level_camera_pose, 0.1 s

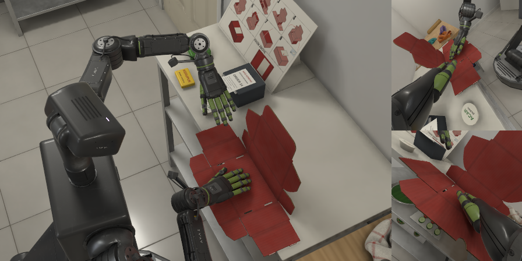R 52 1427 819, 18 96 21, 79 -27 56, 28, tips 55 104 74, 27 144 97, 3 150 105, -17 142 101, -40 123 85. L 19 1321 1097, 3 100 -5, -39 6 92, 29, tips 55 -104 74, 27 -144 97, 5 -153 102, -17 -145 98, -40 -123 85. Base. Camera 2244, -2 80 60, 100 2 0
R513857455518596521579473556028t500500500i500500500m500500500r500500500l500500500 L505830524503600495461506592029t500500500i500500500m500500500r500500500l500500500 B500500500

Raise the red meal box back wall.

R512860455512598518578479558014m505489510r504497503 L505830524502600494461506592030m500501500
